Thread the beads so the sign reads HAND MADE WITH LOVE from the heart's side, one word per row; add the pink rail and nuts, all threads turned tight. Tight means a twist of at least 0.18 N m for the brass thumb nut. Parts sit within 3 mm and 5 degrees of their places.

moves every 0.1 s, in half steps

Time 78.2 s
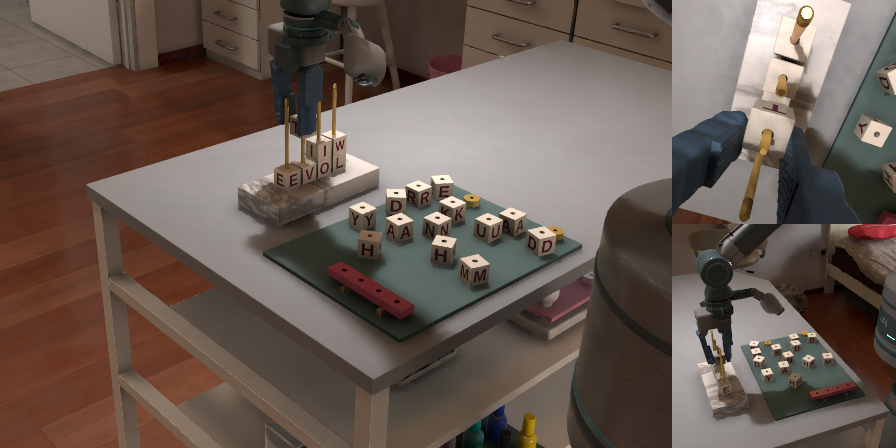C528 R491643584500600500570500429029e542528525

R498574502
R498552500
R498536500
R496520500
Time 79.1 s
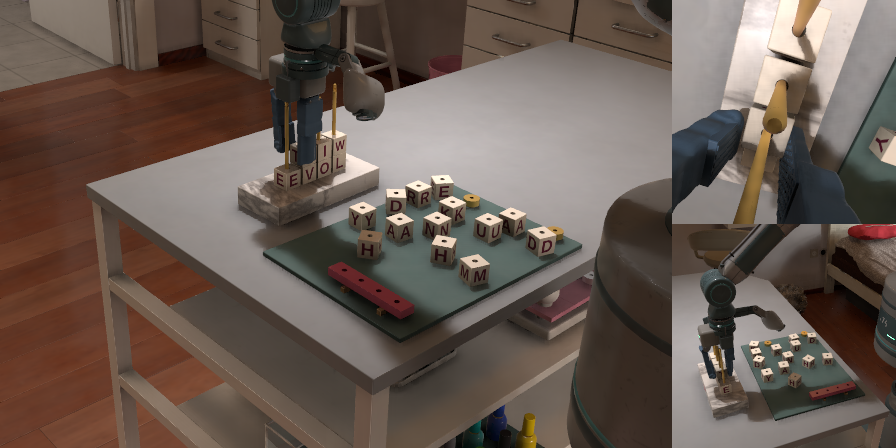C528 R491653583500600500570500428036e541535527

hold
hold
R498502502
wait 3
R498494500
R500480498
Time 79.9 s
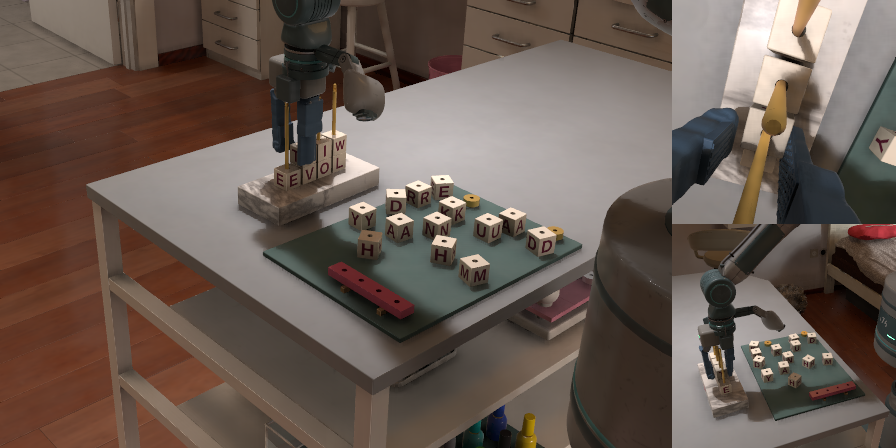C528 R491653583500600500570500428036e541534527

R498450498
R498426500
R496406502
R498404502
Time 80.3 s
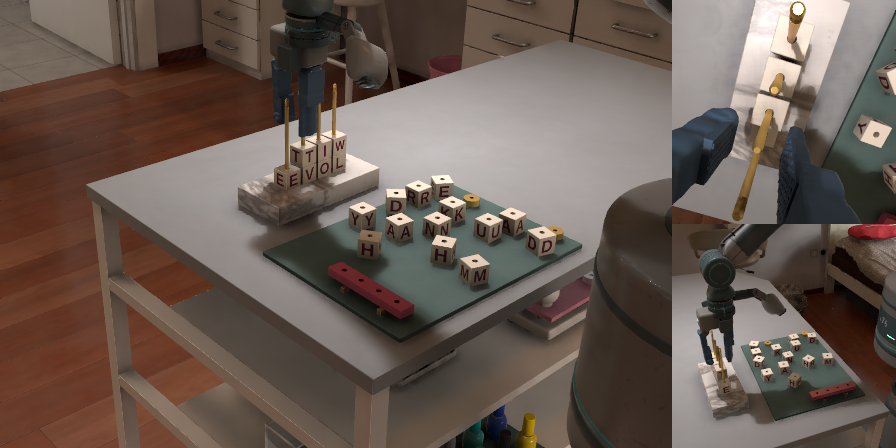C528 R492638583500600500570501428036e543525524

R496418502
R498438500
R506460492498498498500
R518476480500494498500
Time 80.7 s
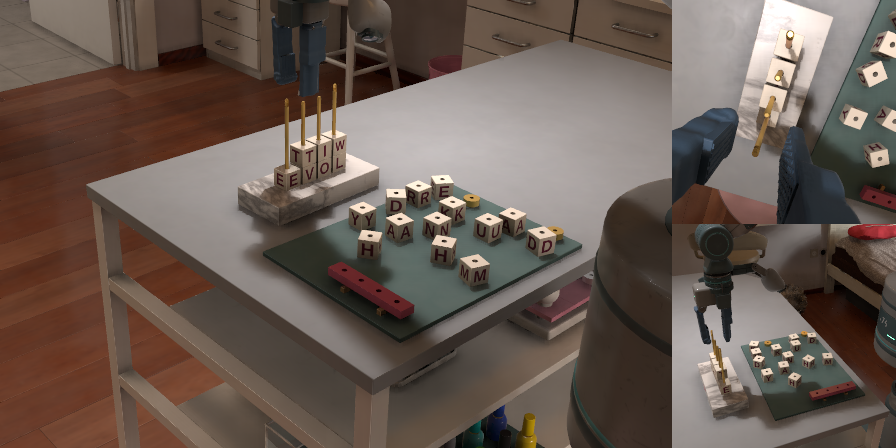C528 R492624582500600500570500429036e546517521

R540494462500490500500
R559506447500486500500
R573520437498482498500
R577530431498480498500
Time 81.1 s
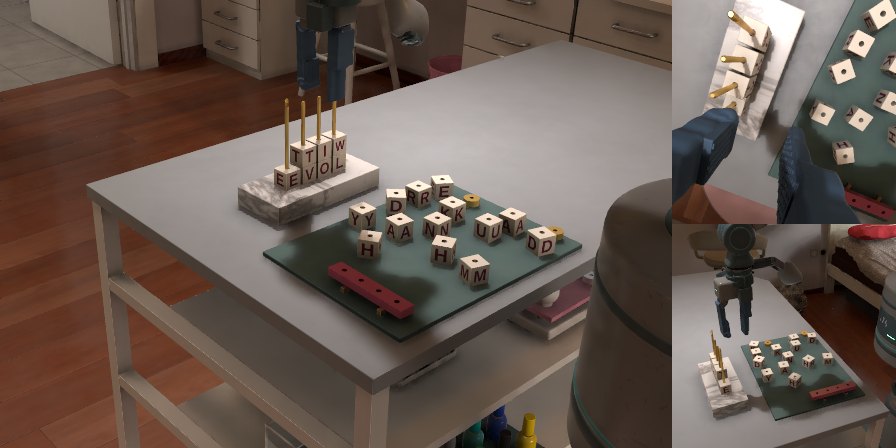C528 R504624573500600500577501436036e552506515

R577538429498480498500
R577540429500480498500
R577542429500480498500
R577544429498482498500
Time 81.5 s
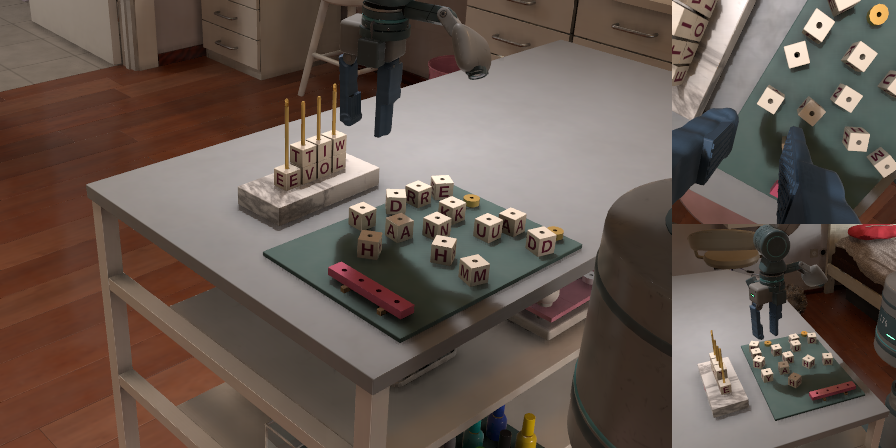C528 R521632558499600501585501448036e558497511

R577546431498482498500
R575552433498482498500
R571560435500482498500
R565566439500484498500
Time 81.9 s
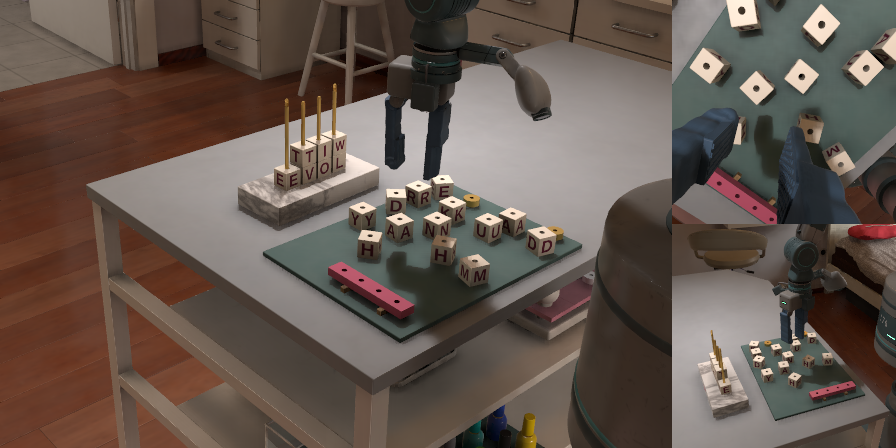C528 R537642544499600500591501459036e562495510

R553570451500486498500
R538570466498490498500
R520558480
R506542492500498498500
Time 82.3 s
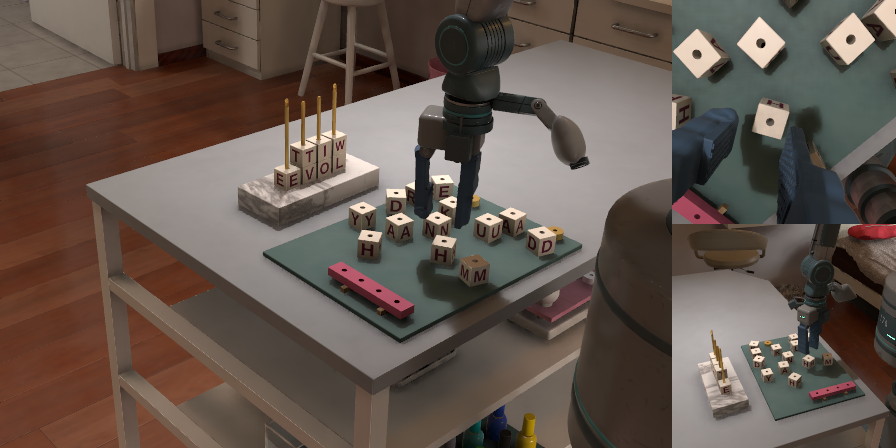C528 R546655536500600500594500466036e559501516

R500522496
hold
hold
hold
